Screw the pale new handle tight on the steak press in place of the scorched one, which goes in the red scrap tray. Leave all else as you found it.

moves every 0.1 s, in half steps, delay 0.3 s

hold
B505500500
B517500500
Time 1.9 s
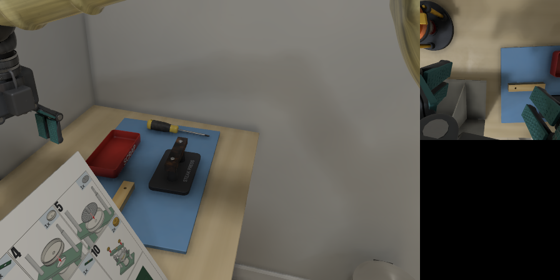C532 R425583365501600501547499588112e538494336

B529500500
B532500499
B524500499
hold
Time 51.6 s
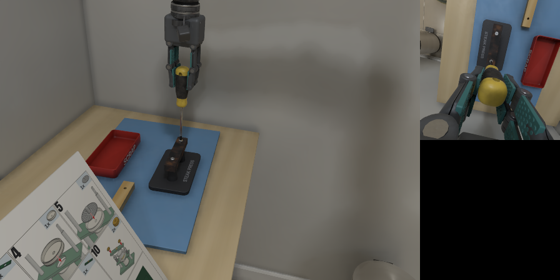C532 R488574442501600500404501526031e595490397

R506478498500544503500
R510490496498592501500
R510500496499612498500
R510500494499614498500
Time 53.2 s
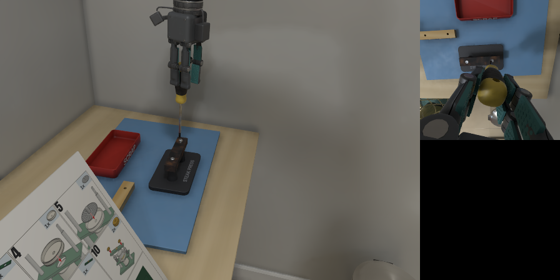C532 R489571438500600500558500582031e571474359

R491500502500616497500
R491500502500616500500
R493500504500616500500
R495500507499616498500
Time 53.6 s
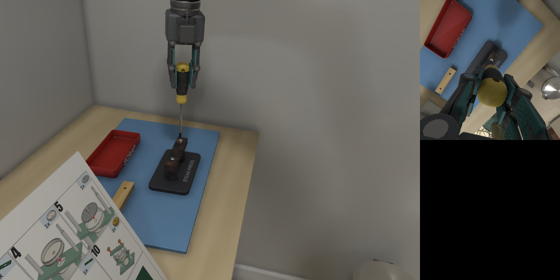C532 R487571437500600500600500507031e554476344

R497500508500616497500
R497500508500608497500
R498500504500566500500
R500500500500522500500
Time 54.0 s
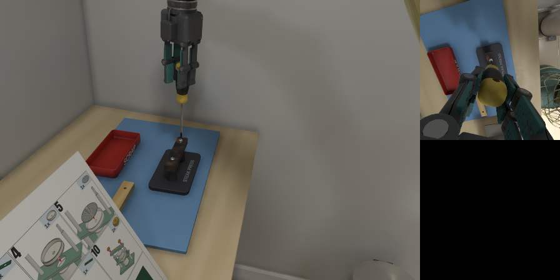C532 R485571438500600500569500428031e538483335

R503498500500504500500
hold
hold
R499504498
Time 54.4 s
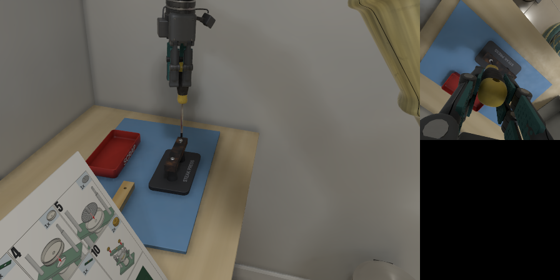C532 R485572439500600500525500403031e530489331

R497510497
R496516498
R499518498500492500500
R500512494500454500500
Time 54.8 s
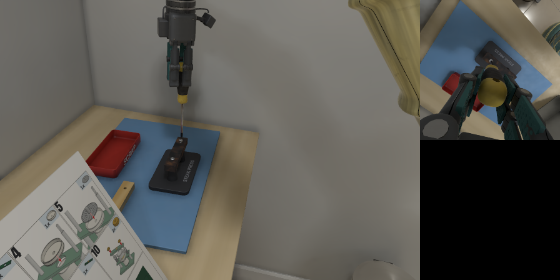C532 R485572439500600500524500403031e530489331

R502512490500412500500
R505512490498394501500e558464529
R508512491497390503500
R509510492498388501500
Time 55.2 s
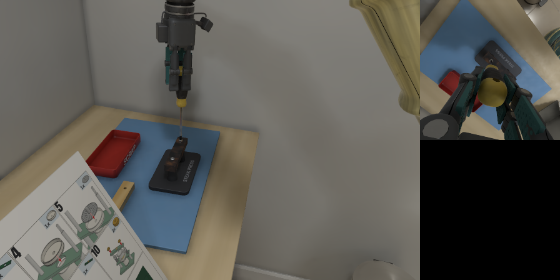C532 R484574438500600501538500407031e531488332

R509510492497388500500
R510510496496388501500
R513510499496388501500
R513510502496388501500
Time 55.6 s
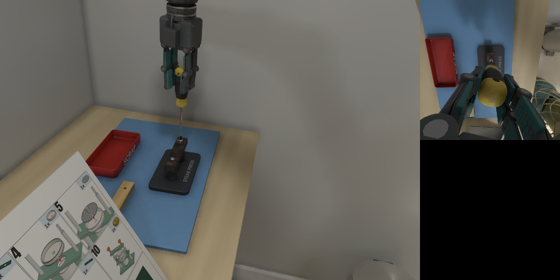C532 R486574437500600502593500464031e544480338

R511510504497388500500
R508510506497388500500
R508510509496388501500
R506510510496388501500
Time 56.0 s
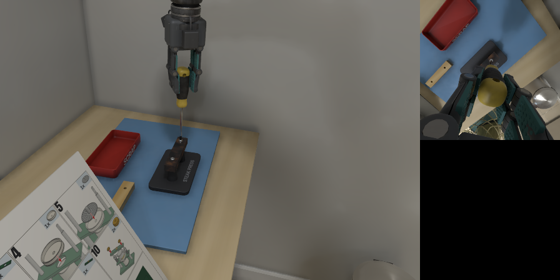C532 R488574436500600501594499535031e561474350

R504510510497388503500
R499510511497388503500
R498510513497388500500
R496510511497388500500
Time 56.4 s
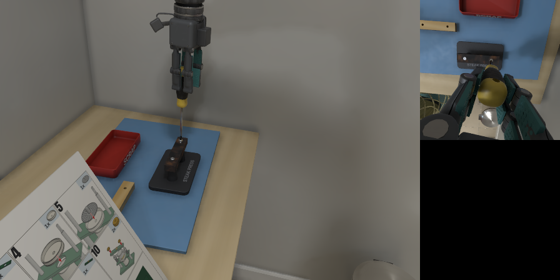C532 R490574438501600501538498593031e576475365

R494508511498388501500
R492508509498388501500
R491508508500388500500
R488508505501388502500
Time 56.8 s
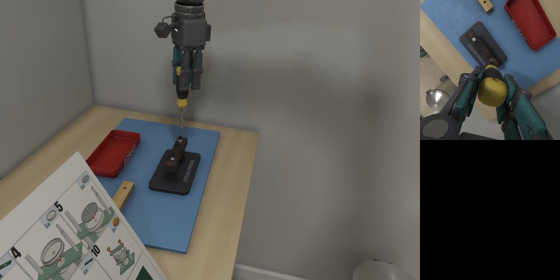C532 R490574441500600501448500585031e589481382

R488508505500396503500
R493508504500436503500
R497508503500476503500
hold
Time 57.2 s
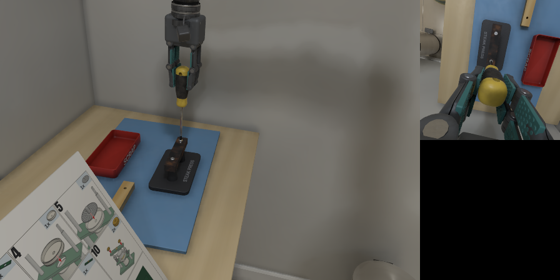C532 R488574442501600500402501518031e596490396

hold
R500490500
R500476500501508502500
R505470496501546502500
